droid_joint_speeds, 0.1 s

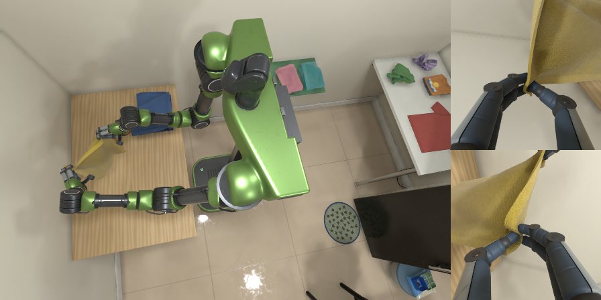R joints -6 4 121 -2 -96 4, 634 -174 412, 94 3 -34, 34 1 94, 0, tips 0 -19 142, 12 -5 144, -12 -3 145. L joints -8 39 71 25 -92 -52, 757 -26 429, 40 -85 -34, -15 31 -94, 0, tips 0 9 144, 12 -2 146, -12 -3 146. Torso joints 818. Base. Camera 205 300 1524, -13 -27 -95, -98 18 9

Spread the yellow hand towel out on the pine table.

[0.00, 0.00, 0.00, 0.00, 0.00, 0.00, 1.00, 0.000, 0.000, 0.000, 0.000, 0.000, 0.000, 0.000, 0.000, 0.000, 0.00, 0.00, 0.00, 0.00, 0.00, 0.00, 1.00, 0.000, 0.000, 0.000, 0.000, 0.000, 0.000, 0.000, 0.000, 0.000, 0.000, 0.000, 0.000, 0.00]
